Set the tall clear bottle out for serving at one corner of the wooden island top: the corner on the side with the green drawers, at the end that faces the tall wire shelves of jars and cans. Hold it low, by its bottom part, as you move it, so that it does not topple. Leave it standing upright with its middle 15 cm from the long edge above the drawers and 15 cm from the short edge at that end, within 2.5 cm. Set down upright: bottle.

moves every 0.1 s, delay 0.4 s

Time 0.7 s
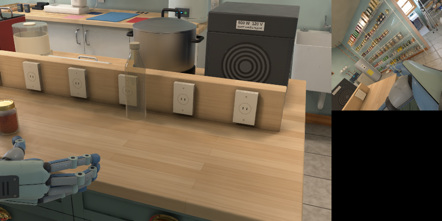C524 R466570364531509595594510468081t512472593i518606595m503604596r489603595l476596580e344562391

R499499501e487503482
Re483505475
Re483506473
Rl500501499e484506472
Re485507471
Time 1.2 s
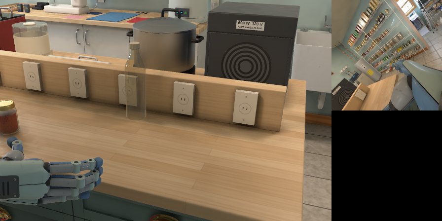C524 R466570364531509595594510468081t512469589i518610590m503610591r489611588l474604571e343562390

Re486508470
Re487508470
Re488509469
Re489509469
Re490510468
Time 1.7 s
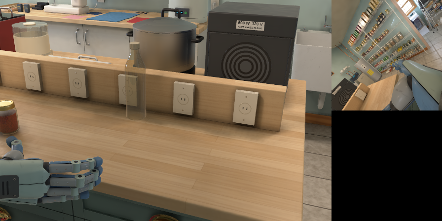C524 R466570364531509595594510469081t512469589i518610590m503610591r489611588l474605570e334565375

Re491511468
Re493511468
R499499500e494511468
Re495511469
Re497512469
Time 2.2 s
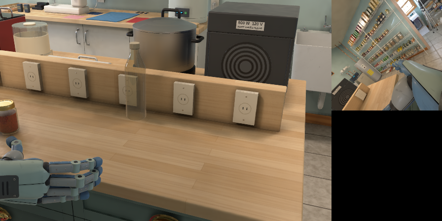C524 R466571364531510595594510468081t512469589i518610590m503610591r489611588l474605570e327570358

Re498512470
Re499512470
R500499501e501511472
Re501511473
R500499502e502511475
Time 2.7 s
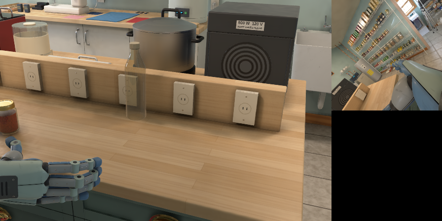C524 R466571364531510595594510468081t512469589i518610590m503610591r489611588l474605570e324576340

R499501507e503509478
R500504515
R501507527499499499500
R501510537
R501513545499499499500
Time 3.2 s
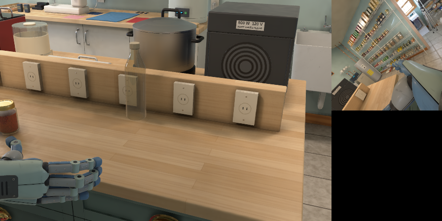C524 R466570364531510595594510468081t512469589i518610590m503610591r489611588l474605570e324582325

R501515550498499499500
R501516552498498500500
R501516552499498500500
R501516551499499499500
R501516551498499499500
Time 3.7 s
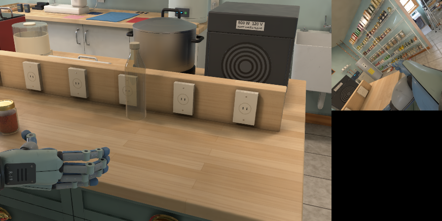C524 R467575380530511595595508470081t512469589i518610590m503610591r489611588l474605570e328582319

R501516552498498500500
R501515551498498500500
R501516552498498499500
R501516552
R501516552499499499500
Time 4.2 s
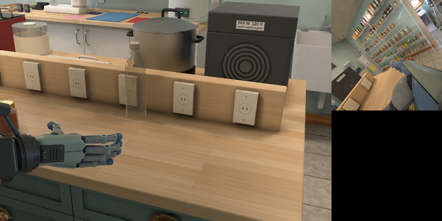C524 R469585408527514595596506472081t512469589i518610590m503610591r489611588l474605570e347574309

R501516552498498499500
R501515552
R501516553499498500500
R501515552498498500500e528480553
R501516551498498499500
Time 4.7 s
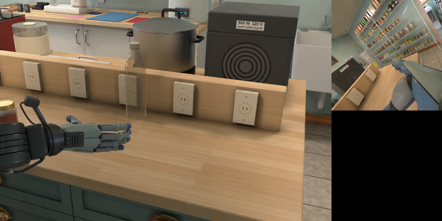C524 R470594436525517595597504474081t512469589i518610590m503610591r489611588l474605570e379560313

R501515551
R501515552499499499500
R501515551498498499500
R501515552498498500500
R501514550498499500500
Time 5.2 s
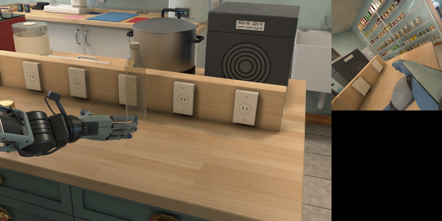C524 R472603464522520596597503477081t512469589i518610590m503610591r489611588l474605570e396548341

R501513548498499499500
R501511541499499499500
R501509534499499500500
R501506524499499500500
R500503514
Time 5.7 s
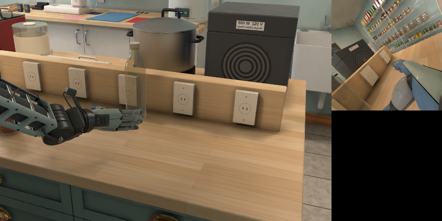C524 R474611492519523595598501480081t512469589i518610590m503610591r489611588l474605570e402545374

R499501507
hold
hold
hold
hold
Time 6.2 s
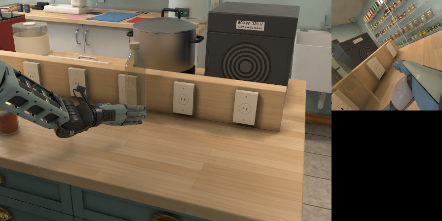C524 R475616509518525595598500481081t512469589i518610590m503610591r489611588l474605570e405548390

hold
R499498500
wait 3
R500501504t500504505i500495504m500495504r500495504l501496505
R502504510501500499500t500506505i500496503m500498501
R504508518502499499500t500501502i500496503m500498502r500498502l501498503e501506524
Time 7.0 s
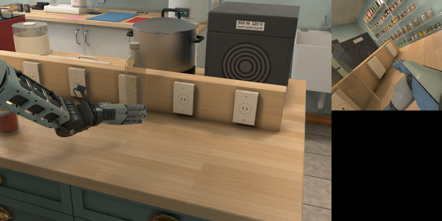C524 R475616509518525595598500481081t512469589i518610590m503610591r489611588l474605570e405548391

R506511526503499500500t500503502i500497502m500499501r500498501l501499501
R506512533503500500500t500513507i500491504m500495502r500499501
R507512535503500499500t500501501i500499500m500499500
R506511536503500499500t501507504i500495503m500497502
R506509535503500500500t500494497i500504499m500501501
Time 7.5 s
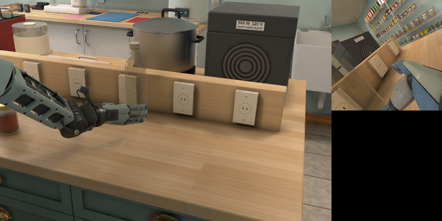C524 R477618515517523596598500482081t512473593i518605594m503607593r489607591l475602574e406549396

R505505532t500503502i500500501m500499501
R504503527t500494497i500504498m500501500
R503501522t500496497e508509516
R502500517e509507511
R501499512e507505507
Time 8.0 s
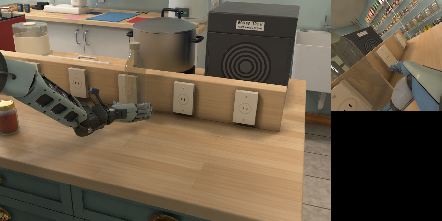C524 R481624535517517597598500482081t513478597i518602596m503604596r489606592l476601575e410556416

R500499508e505503505
Re503501502
hold
hold
Rt500504503i500494504m500495504r500495504l501495505
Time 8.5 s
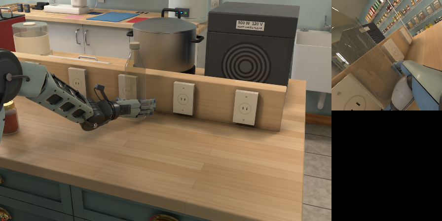C524 R483625545517517597598500482081t513474594i518604595m503605596r489606592l476601575e414561424

hold
Ri500494504m500494504r500495504l500495504
Rt500502501i500495503m500494503r500494504l500495504
Rt500502501i500495503m500494503r500494504l500496503
Rt500502502i500495503m500495503r500494503l500495504
Rt500504502i500495503m500496503r500493503l500496503
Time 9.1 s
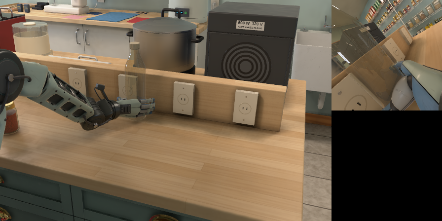C524 R483625545517517597598500482081t512477596i517599598m503601599r489601596l477596580e415562424

Rt500504502i500495503m500495503r500494502l500495503
Rt500505503i500495503m500495502r500495502l500495503
Rt500504503i500499500m500494501r500497501l500497502
Rt500506503m500495500r500494500l500499501
Rt500507503i500502499m500495500l500498501
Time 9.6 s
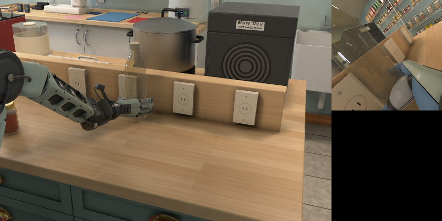C524 R483625545517517597598500482081t512482599i517592603m503593604r490592601l476589585e415562424

Rt500507502m500495500r500495500l500497502
Rm500495500r500495500l500501500
Rt500505501m500495500r500495500
Rt500502500m500495500r500495500
Rm500495500r500499500l500503498
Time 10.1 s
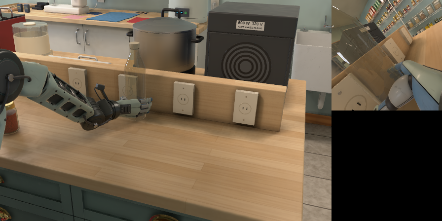C524 R483625545517517597598500482081t512490603i517591603m503584605r490583602l476584588e415561424

Rm500495500l500503498
Rt500508501i500497501m500499500l500503498
Rt501524501i500489503m500495499r500498500
Rt502539498i500481504m500490499r500496500
Rt502539495i500481503m500486498r500493501
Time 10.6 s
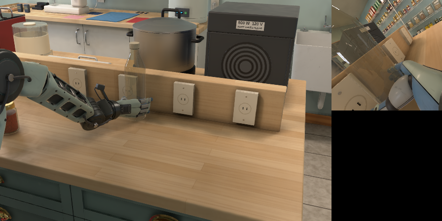C524 R483625545517517597598500482077t513495604i517592603m503577605r490579602l476587586e415562424

Rt502538492i500481503m500480497r500490501
Ri500481504
hold
R498499500500500500500t502538492m500483497
R498499500
Rt502541492m500486497r500494500
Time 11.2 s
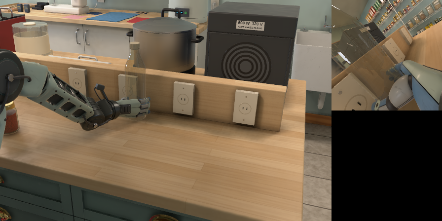C524 R483625545517517597598500482061t513506605i517583605m503577605r490579602l476589585e415562424

R499497500
R499495500
R499490499
R500483497501500500500
R502478495502501499500
R504477493t507540492i498478503m502485497
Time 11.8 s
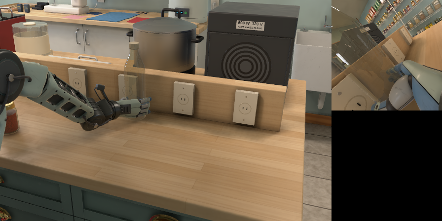C524 R483625545518517597598500482065t513503604i518587605m503574606r489576603l476589585e415562424

R504481493500500500500
R503488494t508541492
R502493496i500484502
R500496498
hold
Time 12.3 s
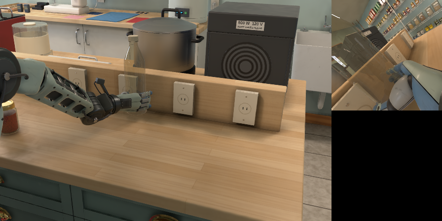C524 R484618544518515597598500481064t509503604i518585606m502574606r489577603l476589585e414559421

hold
hold
R502497496
R506496491500502500500
R511495485500503500500
R515495480499504500500
